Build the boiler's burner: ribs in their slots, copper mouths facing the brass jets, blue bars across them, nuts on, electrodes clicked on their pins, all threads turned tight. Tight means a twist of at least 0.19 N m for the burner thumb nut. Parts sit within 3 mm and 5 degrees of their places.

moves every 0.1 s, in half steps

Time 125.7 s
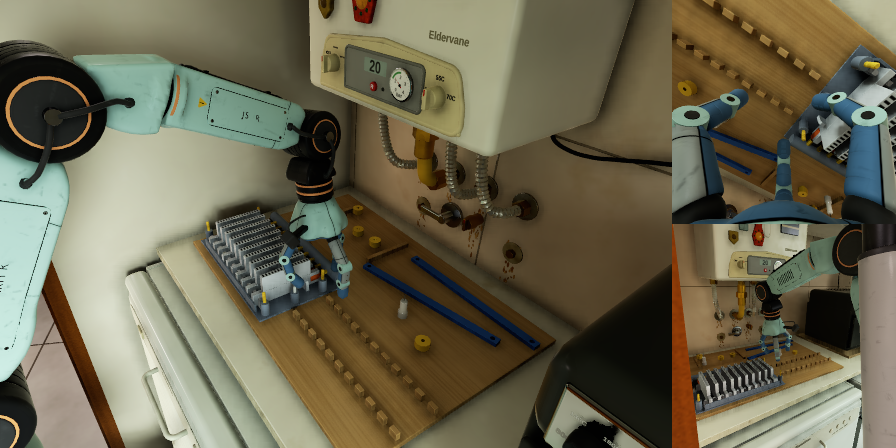C532 R499621409510598486444517581072t500449647i536520643m465520642e428532365

R536512496507510497500t500508500i489494488m511494489
R536510496507510497500t500511494i495497494m504498494
R534510496506512499500t500512490i496498496m503498497
R536510496506512499500t500512488i497498498m502499499
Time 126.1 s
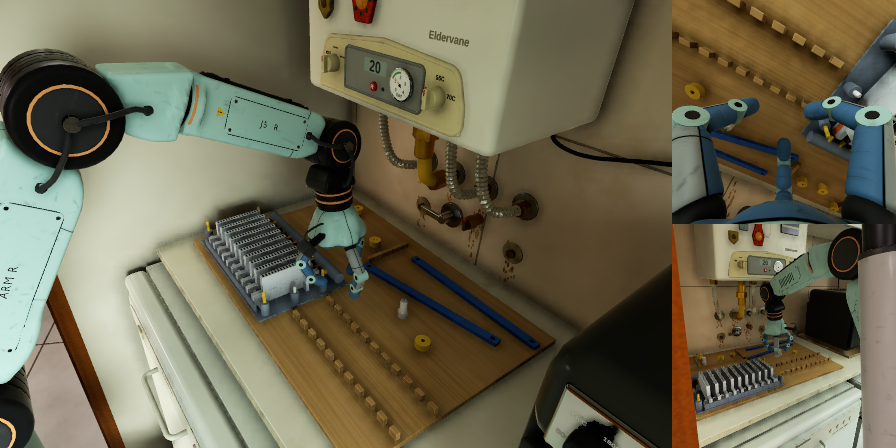C532 R506624408510599490451514586051t500463639i528516634m473516634e432534366

R536512496507512497500t500511493m503498498
R536512496507510497500t500513497i486492491m514492491
R535510498506510499500t500498502i499500500m501500500
R534510502506508499500t500497498i503502501m497502502
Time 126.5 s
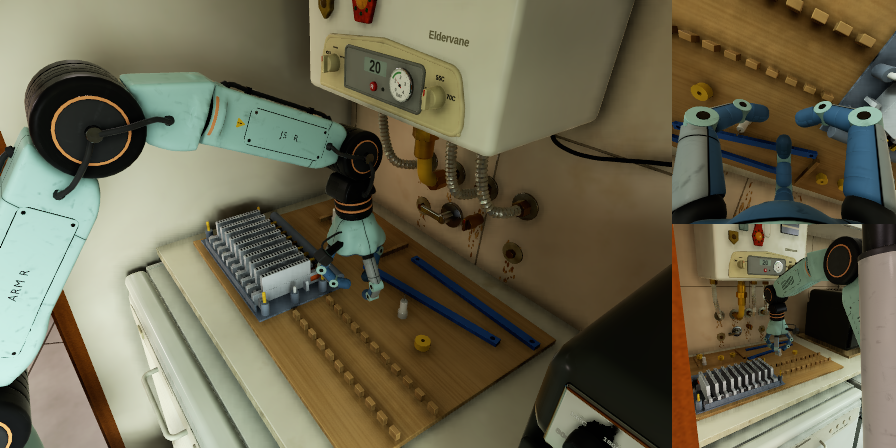C532 R514626408510599494458510590036t500471636i521512631m479512630e437537367

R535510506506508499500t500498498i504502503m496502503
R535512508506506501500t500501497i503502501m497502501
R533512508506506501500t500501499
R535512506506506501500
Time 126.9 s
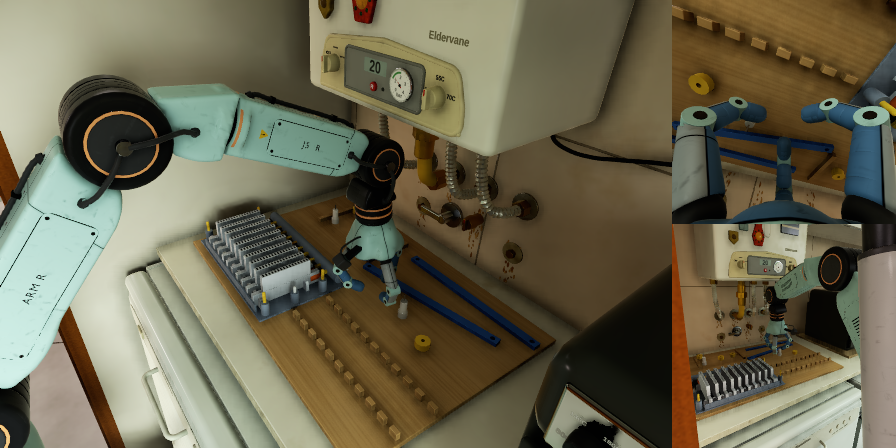C532 R522628410509600498463505593042t500471632i525515632m475514632e443541369

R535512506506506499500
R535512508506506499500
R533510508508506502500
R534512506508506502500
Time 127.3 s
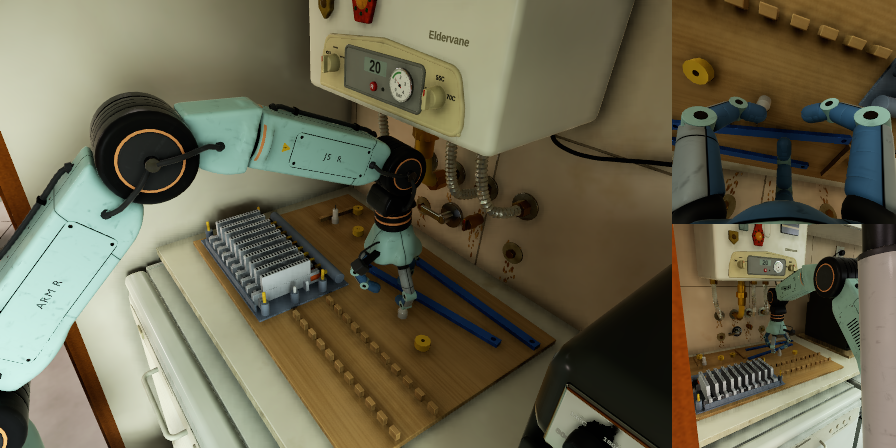C532 R528631411508600502466501594043t500471633i525515632m475515632e449546371

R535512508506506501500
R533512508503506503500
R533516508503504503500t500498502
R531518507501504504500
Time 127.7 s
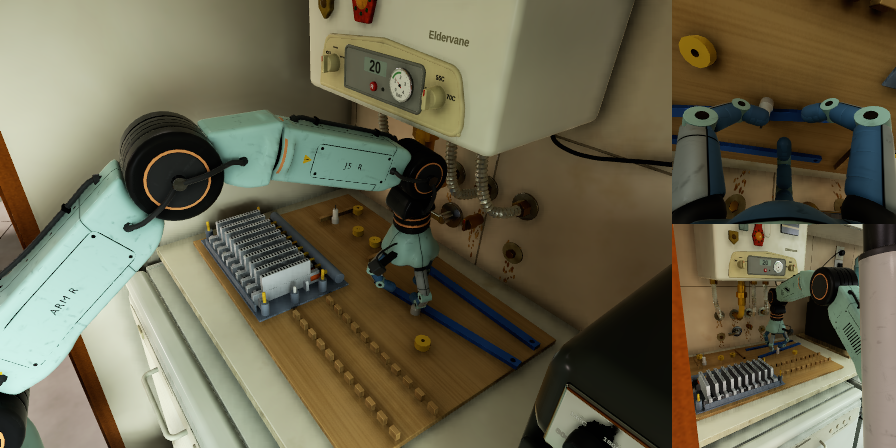C532 R536632413507600505471498596040t500474629i525515632m475515632e455552372

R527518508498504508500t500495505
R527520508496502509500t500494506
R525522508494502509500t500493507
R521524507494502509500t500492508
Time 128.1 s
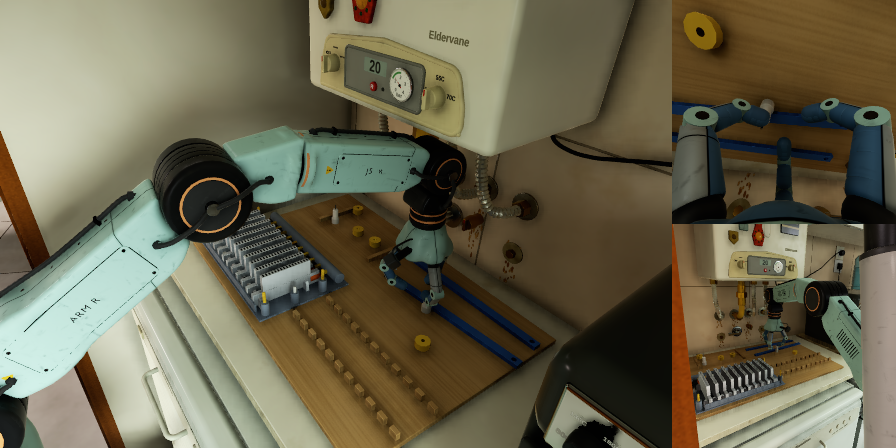C532 R541632414502600500473501596040t500474628i525515632m475515632e462562375

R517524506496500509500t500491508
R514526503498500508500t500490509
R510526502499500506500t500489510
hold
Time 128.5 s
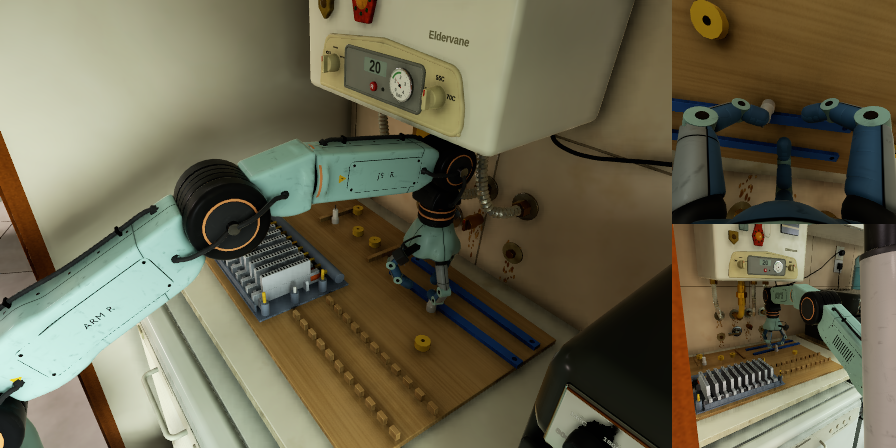C532 R543632415500600497474503596041t500474629i525515632m475515632e467569377

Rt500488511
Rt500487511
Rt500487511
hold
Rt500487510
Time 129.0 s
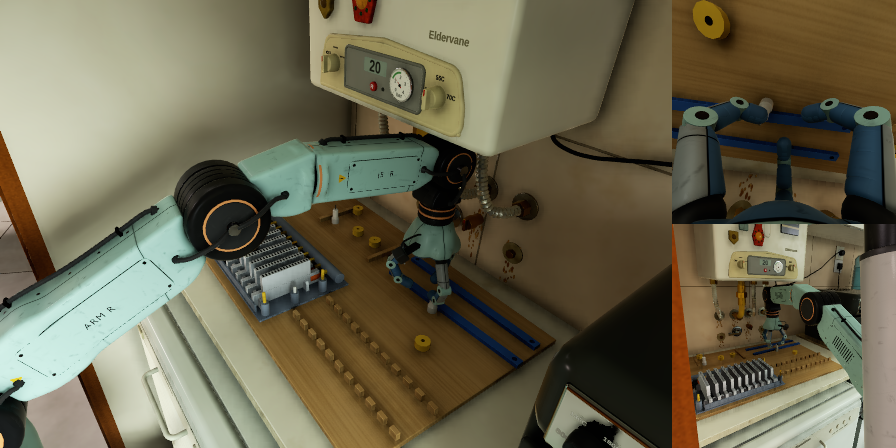C532 R543631415500600496474504596042t500472631i525515632m475515632e467570377

Rt500487510
Rt500487511
Rt500486511
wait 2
R502524500
R502518500
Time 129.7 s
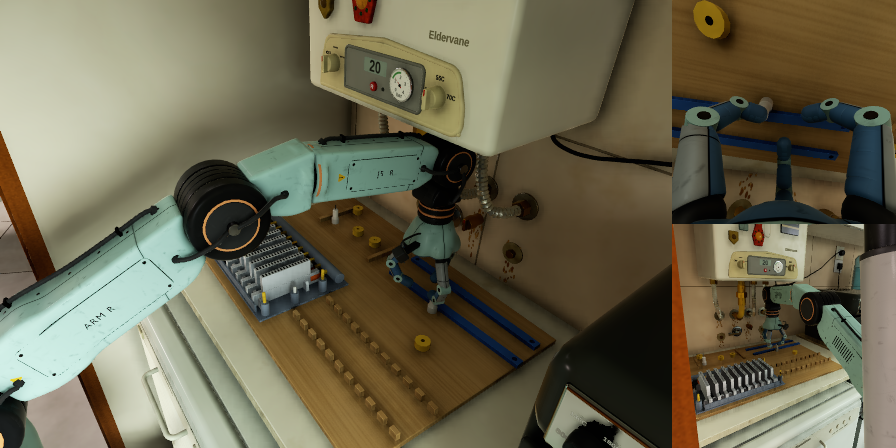C532 R543631415500600496474504596043t500471633i525515632m475515632e467570378

R502510500
R500506498t500487507
R501502496
R500502498t500492503
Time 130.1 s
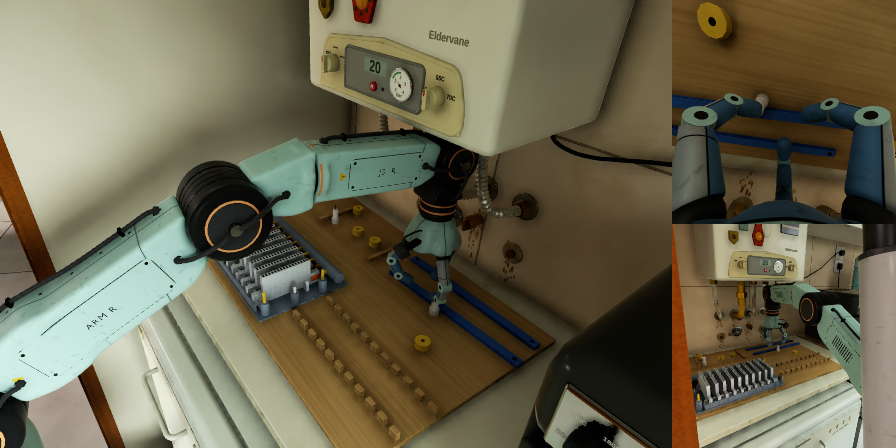C532 R543630415499600496474503596047t500465637i525515632m475515632e467570377

R499504498t500497501
R497506495t500501500
R499506494t500503499
R502504492t500504498
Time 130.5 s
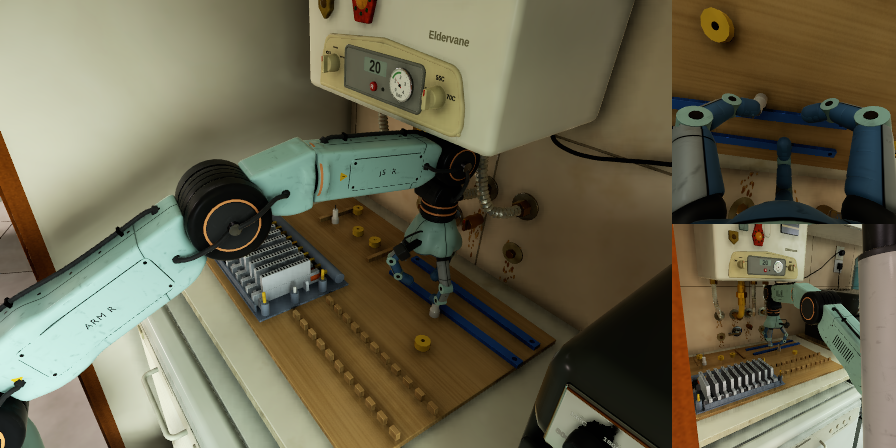C532 R543629414498600497474502596048t500463637i525515632m475515632e467569377

R507506489502500500500t500504498
R510508486502500499500t500507497i496497500m504498500
R512510484503500497500t500512497
R513512487503500497500i496497500m504497500
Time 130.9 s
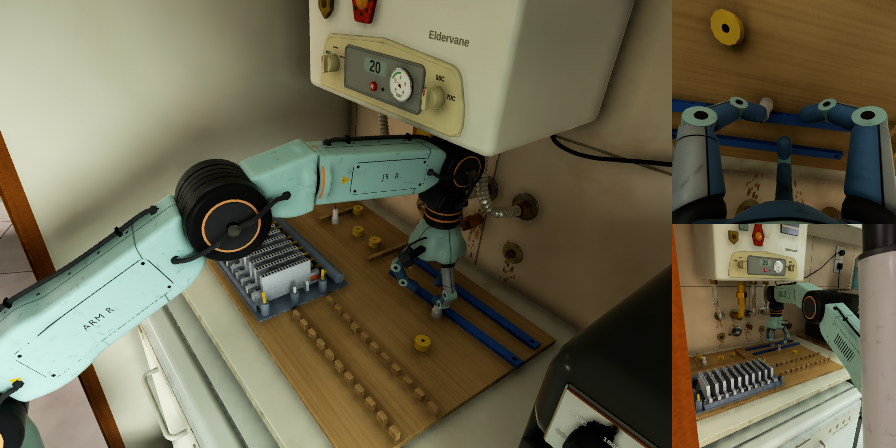C532 R545631411500600498474501596037t500473633i523513633m477513632e467568375

R511510490502500499500t500502500i498499500m501499500
R507508496t500503498i492496496m508495496
R504508499t500510494i481490487m518489487
R502506500t500518489i474485477m526485477
